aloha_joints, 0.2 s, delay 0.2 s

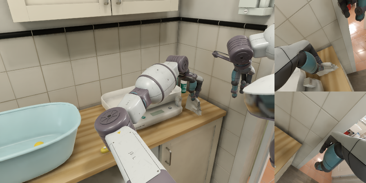R joints 23 123 19 128 90 -98 130, 546 -451 214, 0 0 -100, 9 -100 0, 24, tips 21 28 154, 22 89 155, 9 54 93. L joints 117 -1 -72 73 86 -64 -9, 731 -363 129, -1 -8 -100, -17 98 -8, 0, tips 21 -50 154, 25 -69 156, 9 -56 79. Torso joints 325. Camera 82 358 625, 78 -44 -44, -50 -86 -3
[2.049, -0.021, -1.262, 1.275, 1.496, -1.120, -0.154, 0.00, 0.021, -0.050, 0.154, 0.025, -0.069, 0.156, 0.009, -0.056, 0.079, 0.395, 2.144, 0.330, 2.234, 1.576, -1.716, 2.261, 0.20, 0.021, 0.028, 0.154, 0.022, 0.089, 0.155, 0.009, 0.054, 0.093, 0.325]

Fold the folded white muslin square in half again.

[2.049, -0.016, -1.262, 1.283, 1.494, -1.120, -0.148, 0.00, 0.024, -0.075, 0.143, 0.029, -0.044, 0.145, 0.009, -0.055, 0.079, 0.398, 2.143, 0.330, 2.236, 1.578, -1.718, 2.260, 0.20, 0.022, 0.027, 0.153, 0.022, 0.089, 0.155, 0.009, 0.054, 0.093, 0.325]
